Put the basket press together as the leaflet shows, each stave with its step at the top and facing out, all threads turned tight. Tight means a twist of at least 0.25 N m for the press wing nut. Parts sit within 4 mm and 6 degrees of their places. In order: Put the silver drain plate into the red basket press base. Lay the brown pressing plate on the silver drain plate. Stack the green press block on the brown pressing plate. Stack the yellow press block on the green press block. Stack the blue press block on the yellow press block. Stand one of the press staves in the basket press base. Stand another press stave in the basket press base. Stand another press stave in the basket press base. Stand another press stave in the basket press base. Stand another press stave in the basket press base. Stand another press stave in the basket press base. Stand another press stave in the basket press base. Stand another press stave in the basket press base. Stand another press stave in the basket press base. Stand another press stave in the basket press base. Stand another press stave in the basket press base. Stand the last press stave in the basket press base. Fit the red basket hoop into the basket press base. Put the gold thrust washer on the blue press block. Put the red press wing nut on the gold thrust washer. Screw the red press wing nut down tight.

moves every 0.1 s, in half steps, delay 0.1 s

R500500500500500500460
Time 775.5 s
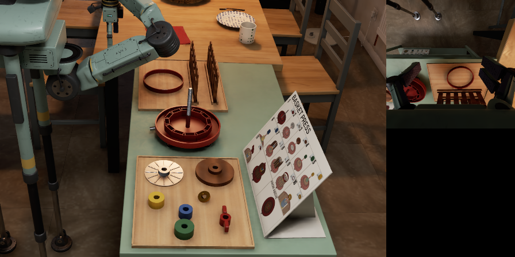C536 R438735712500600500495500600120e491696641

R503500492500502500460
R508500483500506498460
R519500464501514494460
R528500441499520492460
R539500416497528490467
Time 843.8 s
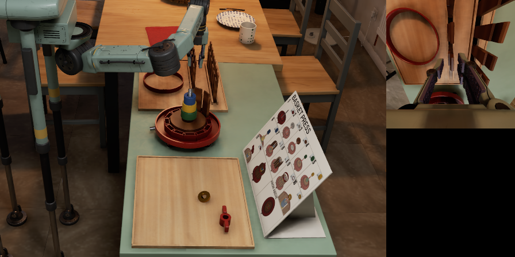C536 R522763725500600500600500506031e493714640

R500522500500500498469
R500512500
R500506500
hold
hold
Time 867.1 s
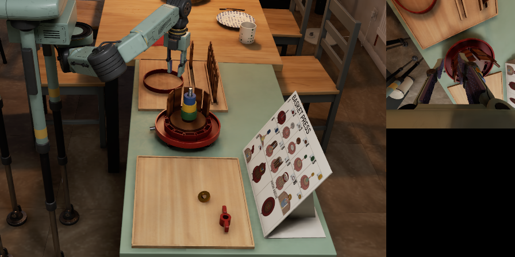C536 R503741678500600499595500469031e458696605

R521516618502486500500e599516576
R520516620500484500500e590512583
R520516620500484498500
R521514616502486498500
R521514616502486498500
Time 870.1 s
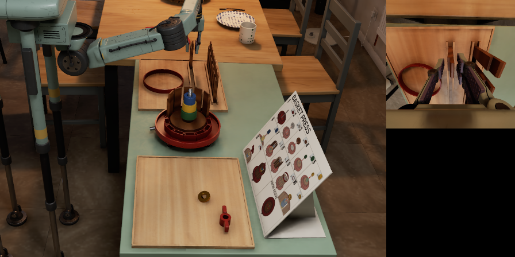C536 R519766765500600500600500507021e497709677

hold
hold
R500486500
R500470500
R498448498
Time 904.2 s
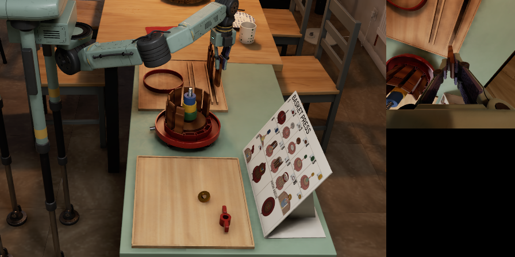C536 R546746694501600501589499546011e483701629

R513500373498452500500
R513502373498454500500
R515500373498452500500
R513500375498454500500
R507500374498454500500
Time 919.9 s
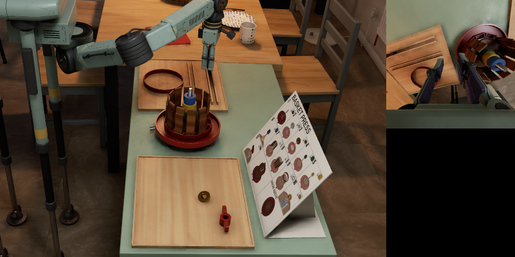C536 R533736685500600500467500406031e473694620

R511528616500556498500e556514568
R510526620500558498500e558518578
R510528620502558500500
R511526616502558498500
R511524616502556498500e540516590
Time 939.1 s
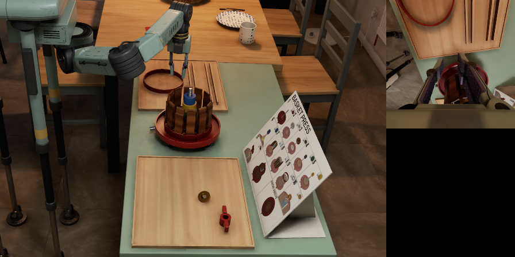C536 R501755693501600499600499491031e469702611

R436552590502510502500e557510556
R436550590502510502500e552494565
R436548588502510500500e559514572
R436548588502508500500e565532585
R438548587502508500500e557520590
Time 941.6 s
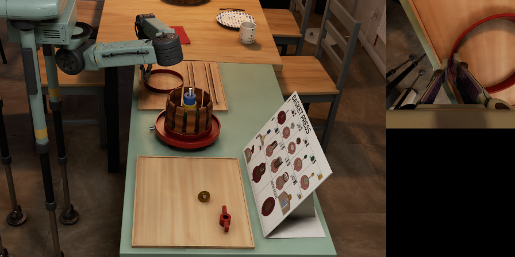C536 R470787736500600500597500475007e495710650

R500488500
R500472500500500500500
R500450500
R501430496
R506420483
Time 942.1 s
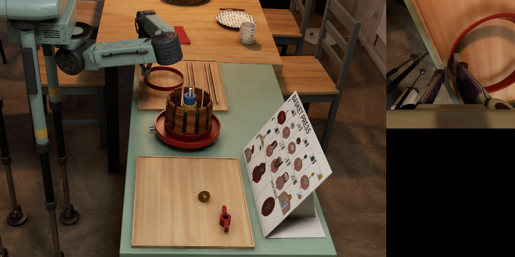C536 R470779736499600501597501475007e493705648

R513422465
R520426440
R527428419
R528430411e452502407
R528430409
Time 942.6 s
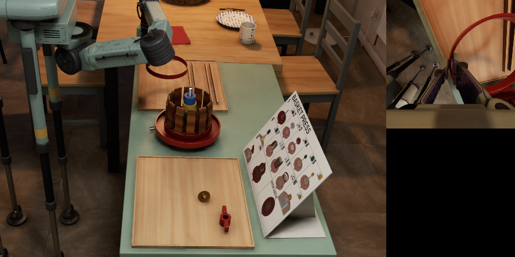C536 R475759721500600501597501475007e483702628

R529430407
R529430407
R530430409
R531432407e433490443
R531438403e423482443
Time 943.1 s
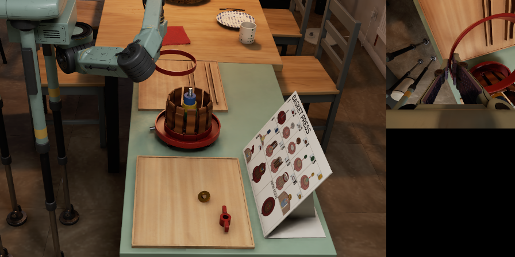C536 R483740696500600501597501475007e466703608

R532450399e418480449
R535472392e414490448
R537494388e408494451
R535516392e413500458
R534528396e422504465
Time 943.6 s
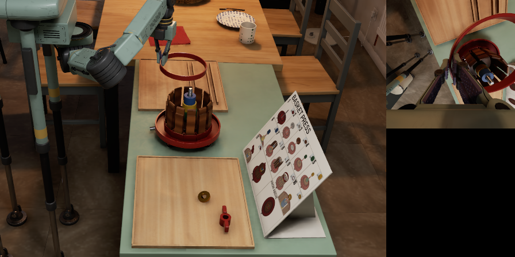C536 R491732667499600501597501475007e443702594

R530534411e443514472
R521534434e458510482
R513530461e467496492
R506524483e478490499
R503514496e488492500
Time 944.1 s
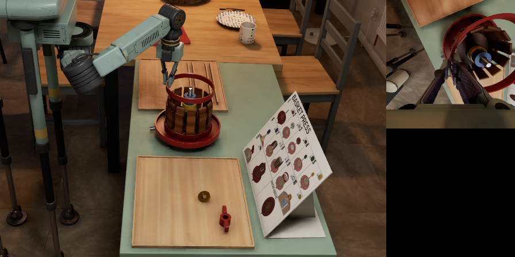C536 R497741649499600501597501475007e432703590

hold
hold
hold
R502506500
R502514498
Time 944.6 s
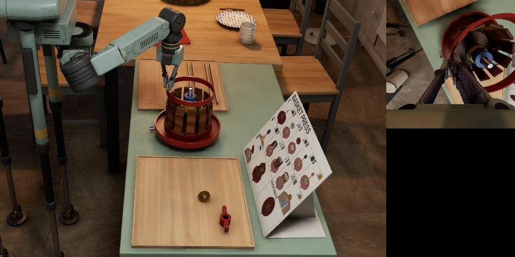C536 R497743649500600500597501475007e432703590

R500518498
R500516500499500496500
R500512500
R498508500
R498504500
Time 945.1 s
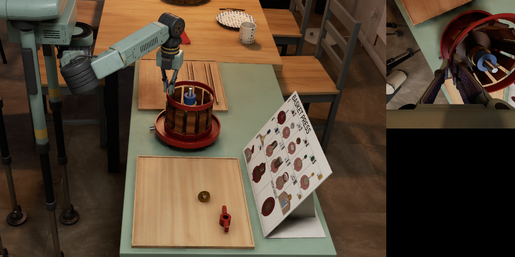C536 R497748649500600500597500475007e431705589

R500504500500500500517
hold
R500498500
hold
hold
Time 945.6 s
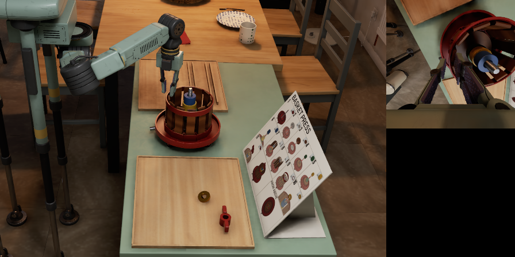C536 R497748649500600500597500475024e432705589

hold
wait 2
R500490500
R500480500
R500476500
R500478500
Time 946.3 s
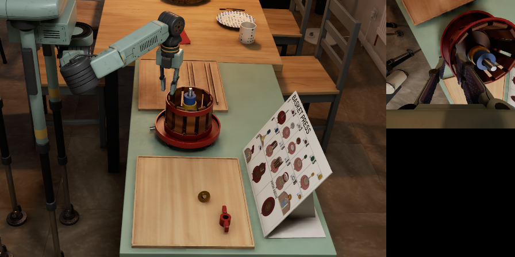C536 R497745649500600500597500475024e431704589

R500486500
hold
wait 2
B500498499
B501493498
B503485495
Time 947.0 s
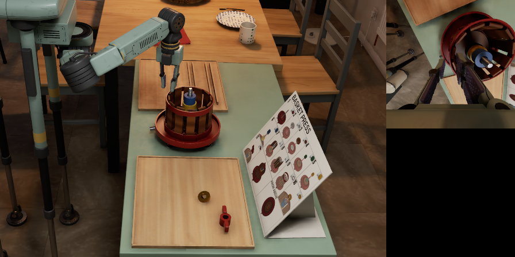C536 R497743648500600500597500475024e431703588

B504477492
B505472490
B505467489
B506463487
B506461487
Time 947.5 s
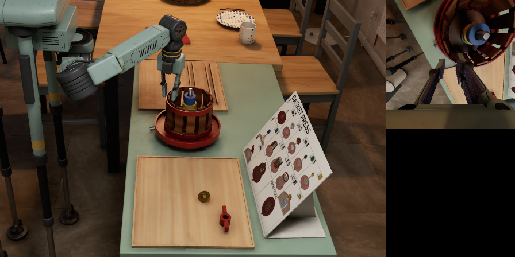C536 R499743629500600500596500471024e432703570

B507461487
B506464488
B505468489
B505472490
B504478492
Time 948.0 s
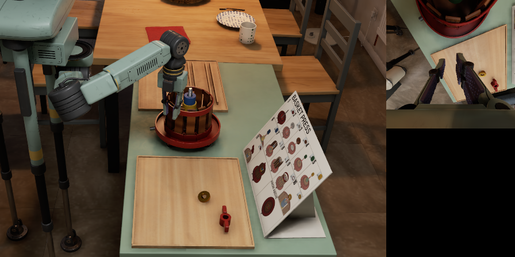C536 R501743602500600500594500467024e431703548

B502485494
B501493498
hold
hold
hold
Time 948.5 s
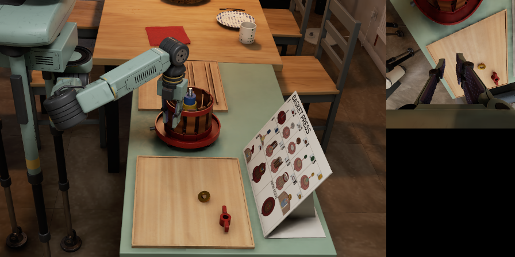C536 R501743595500600500594500466024e430703543

hold
hold
R505506493502504500540
R510514483504508499540
R520526470508514497540
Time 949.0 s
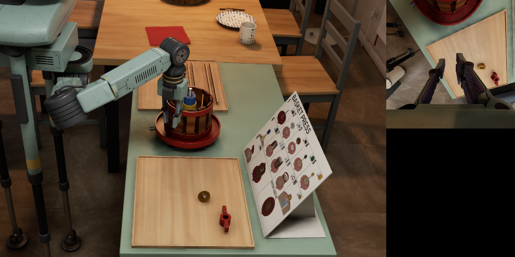C536 R502744594501600501593500464027e430704542

R532540456511520493536
R542552441515528492500
R550562428517534490500
R555566423518536486500
R557568421518536484500
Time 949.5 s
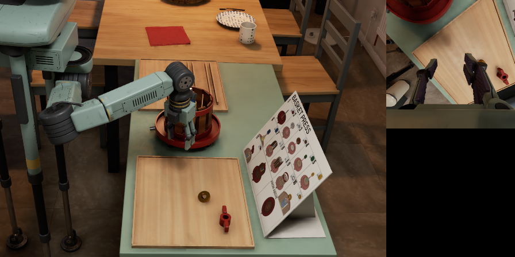C536 R513757579509599513582501442066e425718538

R555568423516536484500
R552566424514536484500
R547556434512532483500
R537544446508526485500
R527530463503518490500
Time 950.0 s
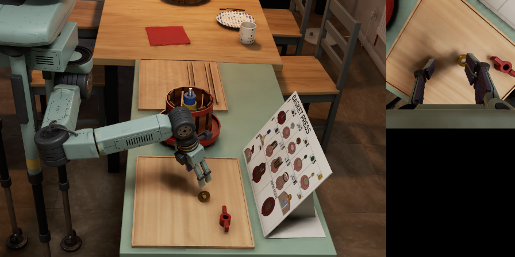C536 R526774560527594522560501420066e421734536

R515518478503510494500
R507508491501506496500
hold
R500498500
hold
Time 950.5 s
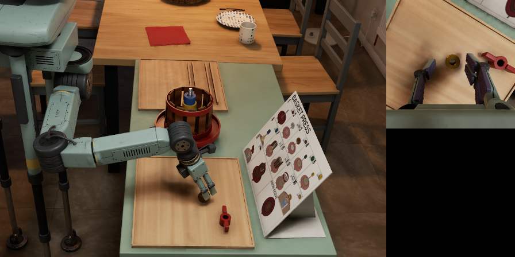C536 R529777556533592521554500416066e420736536

hold
hold
R508506499
R514514498
R510524499
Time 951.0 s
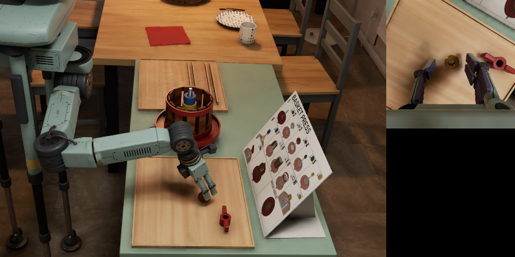C536 R531779555533592521554500416066e422736536

R504528501
R500528500
R500524500500500500460
R500516502500500500460
R500506500500500500460
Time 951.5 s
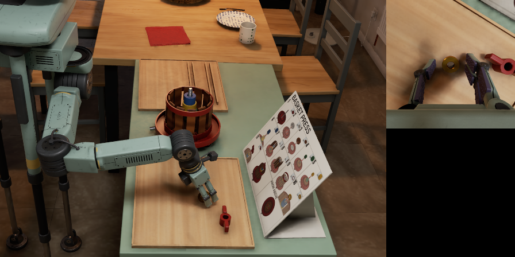C536 R531785555533592521554500416061e422740537

R500502500
hold
R500500500
hold
hold
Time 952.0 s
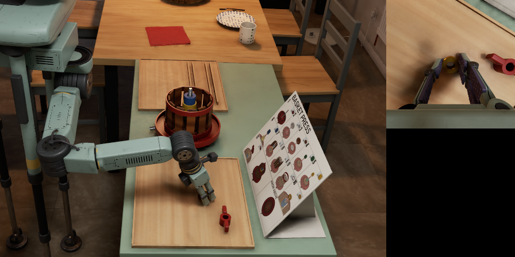C536 R531786555533592521554500416037e422740537

hold
R500488500
R500474502
R499456510
R497442522500500502500
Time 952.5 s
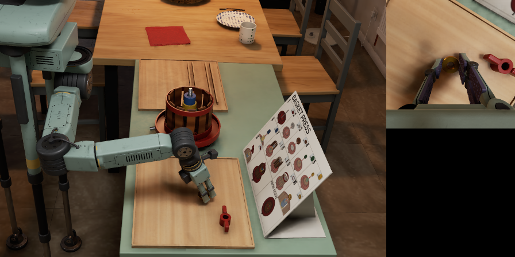C536 R531780556533592521554500416037e422737536

R492434547497500506500
R488434573495500509500
R486434589493498509500
R487434595495498509500
R486434593494500511500
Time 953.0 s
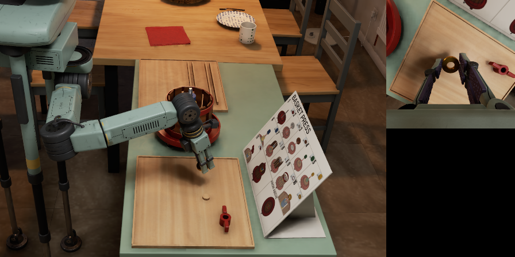C536 R528762575526595516554499416037e428722538

R486432593494500511500
R487430595494500511500
R487432597494500511500
R485438599494500511500
R485444601494500511500
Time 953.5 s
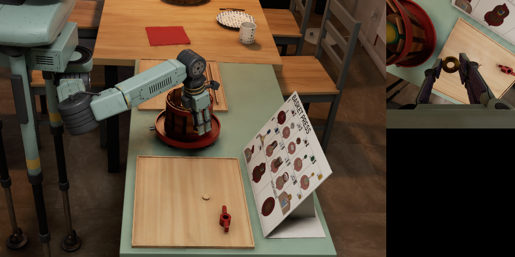C536 R524744601516598510554500416037e442703545

R484454605494498511500e575466542
R483462611492498511500e584476548
R485474613492500513500e583470557
R485484609494500513500e587484560
R485492595494500511500e577496555
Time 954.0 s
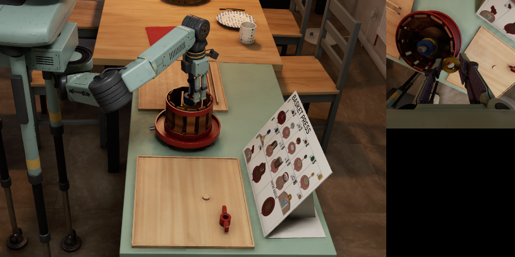C536 R520735631505600503554500416037e463695559

R487498581495500507500
R490500557497500506500
R494500533
R498500514500500502500
hold
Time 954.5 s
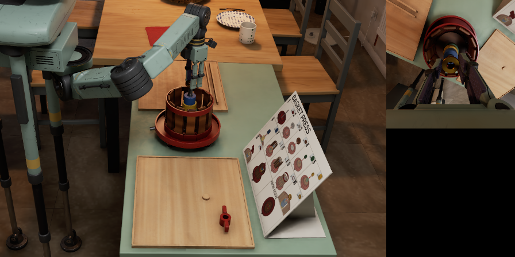C536 R518735645500600500554500416036e473692568

hold
hold
R500510498
R501520496
R503524496
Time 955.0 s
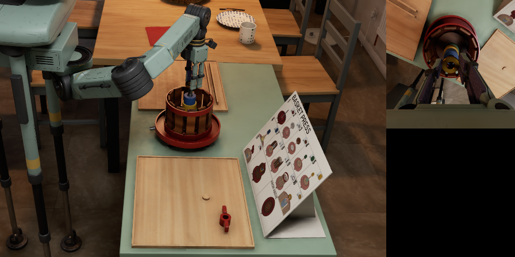C536 R518737644500600500554500416036e473693568

R500524498
R500526500
R500526500
R500524500
R500520500
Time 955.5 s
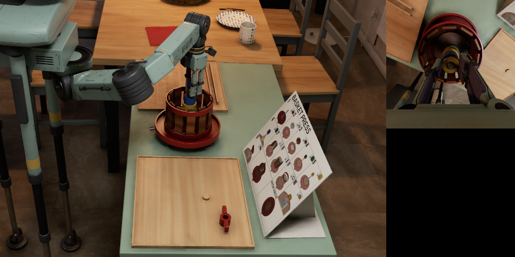C536 R518744644500600500554500416036e474696567

R500512500
R500506500500500500529
hold
R500500500
hold
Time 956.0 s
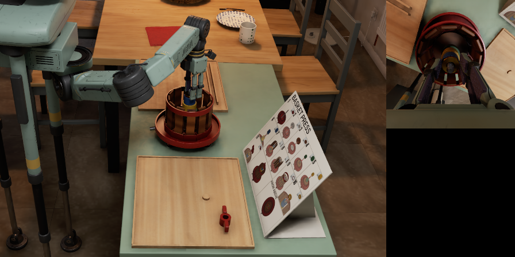C536 R518746644500600500554500416043e474696566

hold
hold
hold
hold
hold
R500488500
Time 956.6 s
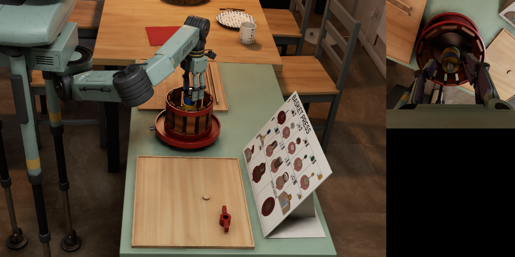C536 R518746644500600500554500416066e474696566

R500474498500500500494
R501456492500498500500
R504444482500496500500
R512450457500488500500
R517468430500480500500
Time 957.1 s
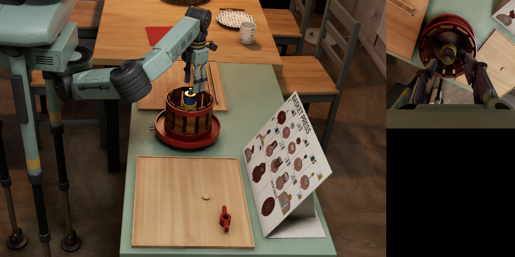C536 R519734639500600500558500419060e471693566

R523494406500476500500
R527516391500472500500
R528534393500472500500
R526546393498472500500e457528460
R526550395498472500500e456520466
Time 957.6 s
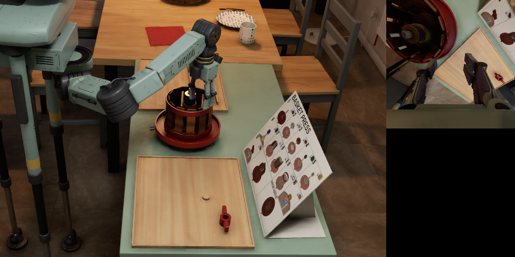C536 R526739612500600501577501436060e461703554

R526550395498474500500e462526469
R526552395500474500500e463514475
R526550395500472500500e467518477
R526548395498472498500e478528481
R526550393498472498500
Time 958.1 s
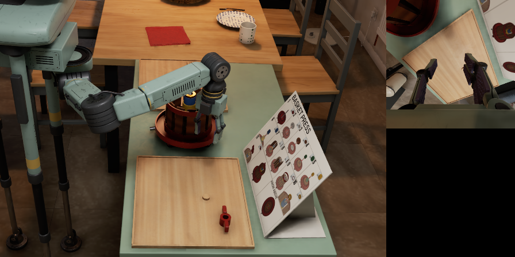C536 R533753583499600501591501458060e452710547

R526550395498472500500
R526550397498472500500
R526550395498472498500
R526550395498472498500
R528548399498472498500
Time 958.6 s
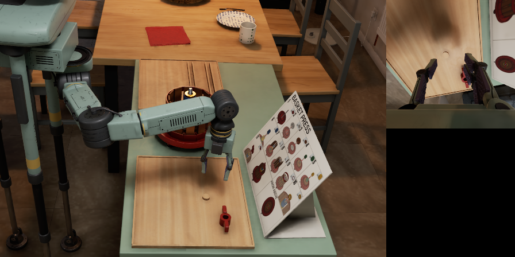C536 R540766553499600501599501483060e451720544

R527548401498474500500
R524542412498476500500
R519534430498480498500
R515522451498486498500
R510514471
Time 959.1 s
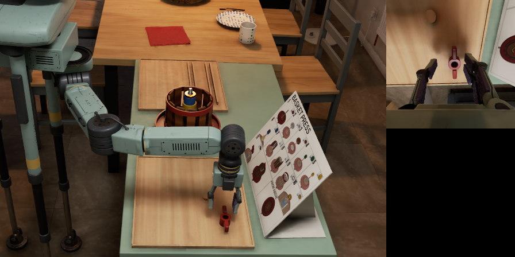C536 R545777532499600501600501503060e457725546

R506506487498496498500
hold
hold
hold
hold
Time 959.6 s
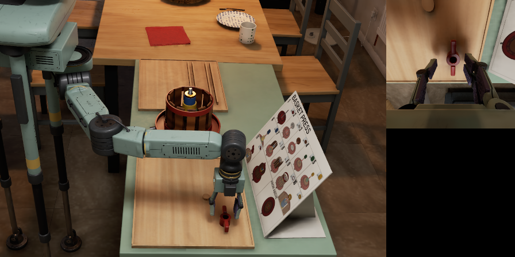C536 R546778530500600500600500505060e457725546

hold
R502500502
hold
R502498502
hold
R500500500
hold
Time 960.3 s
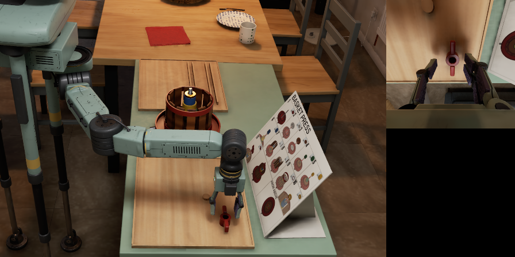C536 R546777530500600500600500505060e457725546

R502506498
R504512499
R504522499
R504528499
R504528499
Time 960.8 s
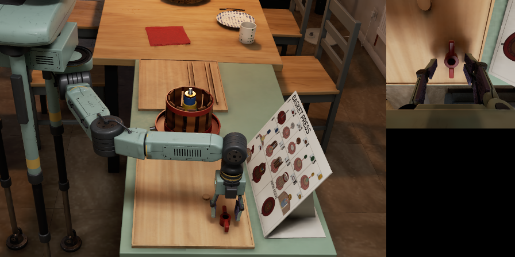C536 R547782530500600500600500505060e458727546

R502524498
R500518500500500500460
R500510500500500500460
R500502500500500500460
R500500500
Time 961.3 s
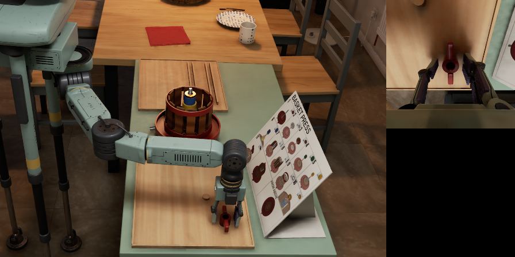C536 R547786530500600500600500505047e458729546

hold
hold
hold
hold
R500500500
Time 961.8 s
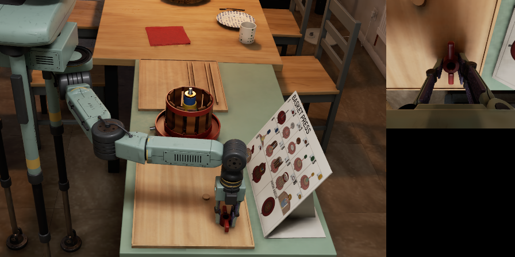C536 R547786530500600500600500505032e458729546

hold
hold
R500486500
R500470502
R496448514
